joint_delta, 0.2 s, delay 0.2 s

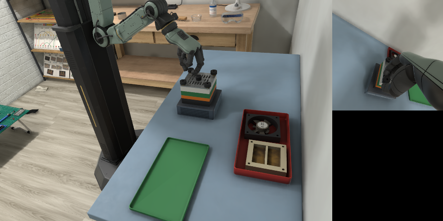R joints 5 -14 133 -1 -83 1, 458 -16 150, -1 0 -100, 99 -11 -1, 25, tips 19 34 148, 31 79 150, 7 77 149, -13 52 67. Torso joints 757. Camera 876 -818 623, -46 66 -60, 86 50 -12

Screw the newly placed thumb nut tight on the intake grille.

R621543461736428150499t501500501i500497500m501500501r500496513
